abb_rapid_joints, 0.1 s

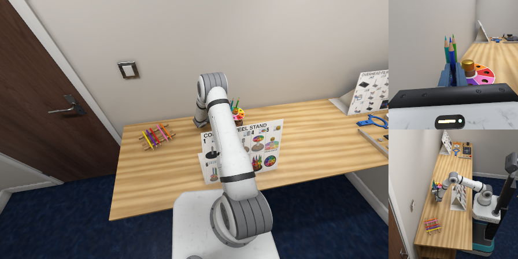R joints -8 63 99 -109 84 -16, 681 -128 134, 46 -89 0, -89 -46 0, 10. Torso joints 559. Base. Camera -1 145 784, 62 -4 -78, -7 -100 0
MoveAbsJ [-7.7,63.3,99.1,-109.1,84.2,-16.3], vmax, fine, tool0;
g_MoveTo 10.0;
Set_torso [559.4];
Set_base [0.0,0.0,0.0];

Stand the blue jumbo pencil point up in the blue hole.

MoveAbsJ [-7.7,63.3,99.2,-109.1,84.3,-16.3], vmax, fine, tool0;
g_MoveTo 25.0;
Set_base [0.1,0.0,0.0];
